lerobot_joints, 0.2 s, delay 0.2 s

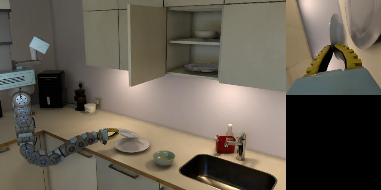R joints 28 0 3 29 9 -8 -92, 661 -284 1008, 91 -41 4, 4 -2 -100, 4. Torso joints 270. Base. Camera -686 -1608 1789, 75 60 -26, 62 -78 -1
{"j1.pos": 28.0, "j2.pos": -0.4, "j3.pos": 3.2, "j4.pos": 29.4, "j5.pos": 8.9, "j6.pos": -7.9, "j7.pos": -91.6, "grip.pos": 4, "t1.pos": 270.1, "forward.pos": 0.0, "left.pos": 0.0, "turn_left.pos": 0.0}

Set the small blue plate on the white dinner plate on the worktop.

{"j1.pos": 32.4, "j2.pos": 0.8, "j3.pos": 3.8, "j4.pos": 27.7, "j5.pos": 8.0, "j6.pos": -7.0, "j7.pos": -89.6, "grip.pos": 0, "t1.pos": 270.2, "forward.pos": 0.0, "left.pos": 0.0, "turn_left.pos": 0.0}
